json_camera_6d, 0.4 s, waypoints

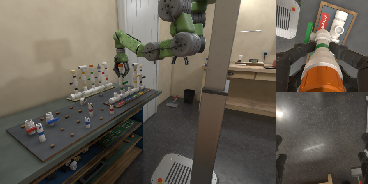R 418 -289 1400, 2 95 32, -74 -20 64, 126, tips 18 -74 147, 18 74 147, -18 74 147, -18 -74 147. L -111 -119 994, 3 95 31, -95 -7 30, 16, tips 19 16 146, 18 -15 146, -18 -6 143, -18 8 143. Base. Camera 417, -2 -95 -31
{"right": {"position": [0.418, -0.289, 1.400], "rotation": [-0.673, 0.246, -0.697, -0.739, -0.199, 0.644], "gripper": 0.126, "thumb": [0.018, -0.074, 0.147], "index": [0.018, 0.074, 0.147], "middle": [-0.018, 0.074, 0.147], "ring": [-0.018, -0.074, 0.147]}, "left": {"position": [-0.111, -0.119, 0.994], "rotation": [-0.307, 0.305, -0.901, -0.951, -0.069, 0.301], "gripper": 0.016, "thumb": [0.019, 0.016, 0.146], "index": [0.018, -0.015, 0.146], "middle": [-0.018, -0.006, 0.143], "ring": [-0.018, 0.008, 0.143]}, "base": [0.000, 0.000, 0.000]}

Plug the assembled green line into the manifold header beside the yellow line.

{"right": {"position": [0.418, -0.289, 1.400], "rotation": [-0.673, 0.245, -0.698, -0.739, -0.199, 0.644], "gripper": 0.126, "thumb": [0.018, -0.074, 0.147], "index": [0.018, 0.074, 0.147], "middle": [-0.018, 0.074, 0.147], "ring": [-0.018, -0.074, 0.147]}, "left": {"position": [-0.052, -0.165, 1.101], "rotation": [-0.307, 0.313, -0.899, -0.951, -0.068, 0.302], "gripper": 0.001, "thumb": [0.019, 0.008, 0.143], "index": [0.018, -0.002, 0.141], "middle": [-0.018, -0.004, 0.142], "ring": [-0.018, 0.005, 0.142]}, "base": [0.000, 0.000, 0.000]}
